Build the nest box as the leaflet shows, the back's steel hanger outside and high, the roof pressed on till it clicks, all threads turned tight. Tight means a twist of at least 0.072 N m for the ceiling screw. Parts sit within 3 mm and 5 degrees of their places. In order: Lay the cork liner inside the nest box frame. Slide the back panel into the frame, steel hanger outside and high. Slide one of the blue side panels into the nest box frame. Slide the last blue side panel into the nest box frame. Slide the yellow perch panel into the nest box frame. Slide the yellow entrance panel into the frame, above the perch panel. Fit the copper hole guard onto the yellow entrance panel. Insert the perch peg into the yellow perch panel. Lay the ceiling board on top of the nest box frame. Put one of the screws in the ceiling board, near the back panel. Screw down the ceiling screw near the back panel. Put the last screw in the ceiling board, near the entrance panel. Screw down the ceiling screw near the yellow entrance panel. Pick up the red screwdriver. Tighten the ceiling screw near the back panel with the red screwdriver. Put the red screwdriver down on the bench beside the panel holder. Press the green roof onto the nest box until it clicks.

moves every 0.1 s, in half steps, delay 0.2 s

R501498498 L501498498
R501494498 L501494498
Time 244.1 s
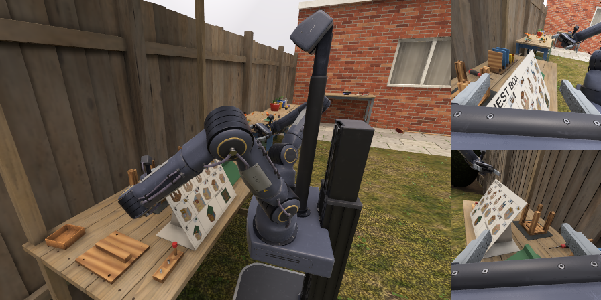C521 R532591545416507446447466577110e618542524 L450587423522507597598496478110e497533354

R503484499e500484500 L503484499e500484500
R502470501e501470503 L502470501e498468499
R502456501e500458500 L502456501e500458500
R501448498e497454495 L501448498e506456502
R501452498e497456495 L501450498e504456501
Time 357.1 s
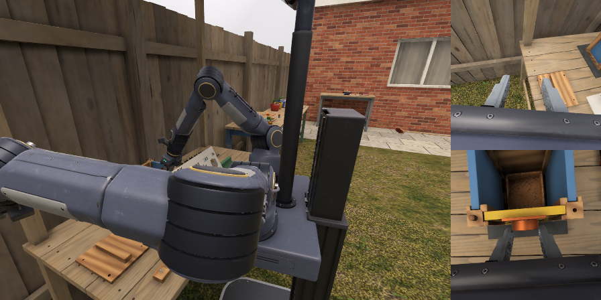C521 R424626487464592517541499591039e483513441 L384573346444565552567500574049e492536291

R501520503
R501518503500500500514
R501510503
hold
hold
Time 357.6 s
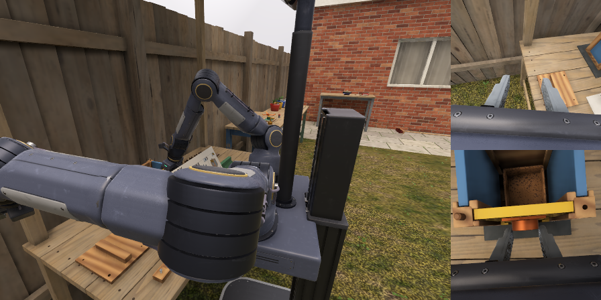C521 R424632487464592517541499591039e479515445 L384573346444565552567499574049e492536291

hold
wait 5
R516482497 L510506503497492497500
R528460492499500502500 L516516507492484491500
R534440499499498504500 L526522511490478486500
R536428514501494504500 L530528512489474484500
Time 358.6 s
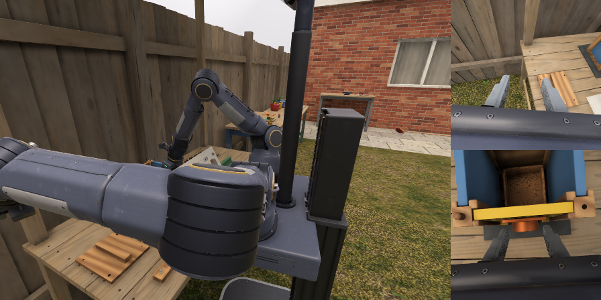C521 R425631486464592517541499591053e481514445 L384574346443566550566499575049e492534292

R532432544504490508500 L532530512489472484500
R526440569505484512497 L533532515489470482500
R523444583506482515500 L535532516490468480500
R525442586505480516500 L536532514490468480495
R525442580503480516500 L536530512492470479500
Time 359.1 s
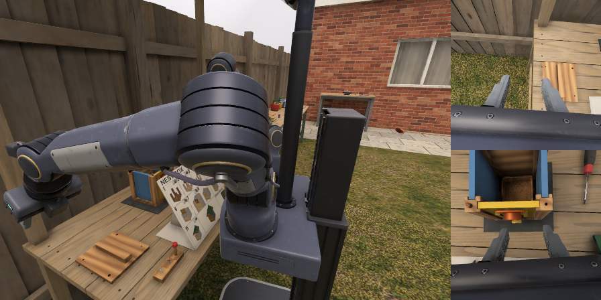C521 R433613494457589516533500594053e495499456 L392582349445578529545499589049e494514305

R525442580504482514500 L537530514494470479490
R521444578504482514500 L536530514494470479500
R523444579503482516500 L536530514497468478492
R524440581501480517500 L537530514497468478500
R523442577501480517500e532500530 L539530515499470479500
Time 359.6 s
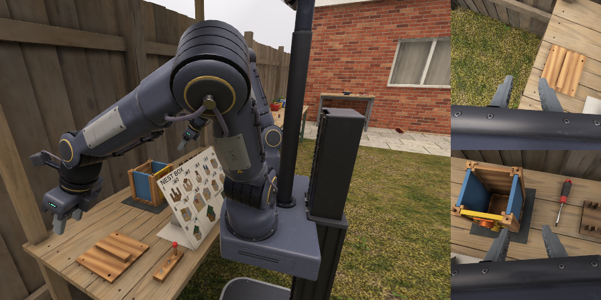C521 R438598516442581509516500599050e516492482 L401591353456590508517499599039e490503319

R523442577501482515500 L537532516501470477500
R523442577501482515500 L537532516501470477500
R522446574499482515500 L536530518503470478500
R522450568499484515500 L538530519505468478500
R517460552498488512500 L539530517505468478500
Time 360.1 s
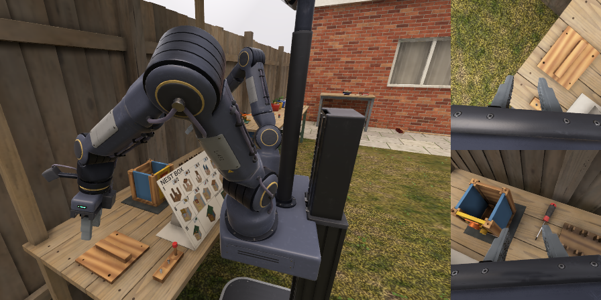C521 R445582539430571498497500600050e525492492 L411600357476597497487500599038e482504321

R512470533499492508500 L538530519507470479500
R507484517 L537530521509470478500
R503496503499498502500 L537530521509470480500
L536528518511470480500
L537528521513470481500
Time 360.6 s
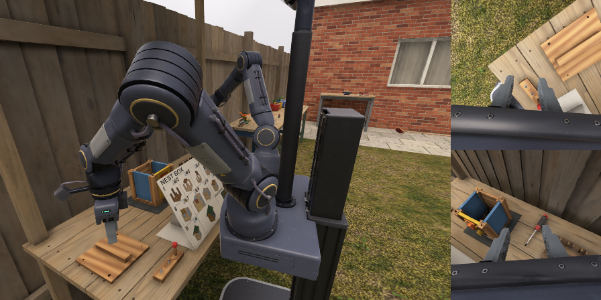C521 R448573551424565490487500599050e523494497 L421609363497600499458499591038e474509321

R503498499 L535528522512470483500
L534530524514470483500
L534530524516468482500
L535528522516468484500e493526477
L535526522517470487500e497526476
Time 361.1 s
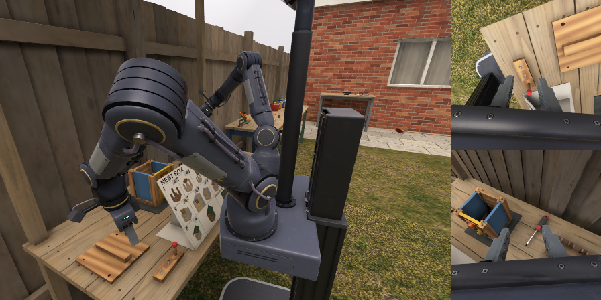C521 R448573551424564490487500599050e523495497 L430617369513598512434500575038e469514319

L534526524519470487500
L532528525519470487500
L530526524518470489500
L531526523518470489500
L531526523520470490500e508550456
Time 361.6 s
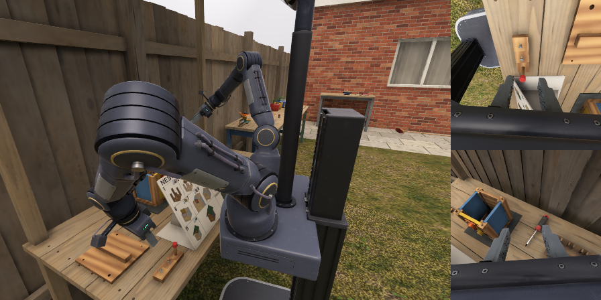C521 R448573551424564490487500599050e523495497 L439625376520592533415500552038e468520313

L529526522521470492500e515558448
L529526522521470494500e521560448
L528526524520470496500e521556456
R502498501 L526522523520472496500
L520516517516478497500
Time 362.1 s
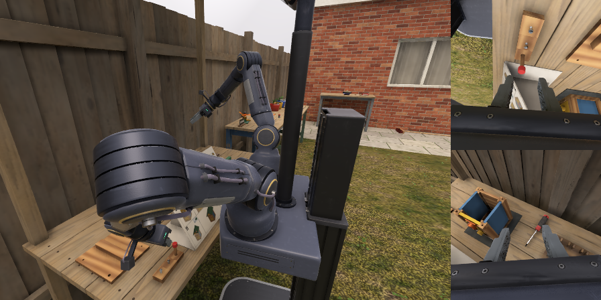C521 R448573551424564490487500599050e523495497 L446633382514582555403500525038e471533301

L513512511511486499500
L509506505504494499500
hold
hold
hold
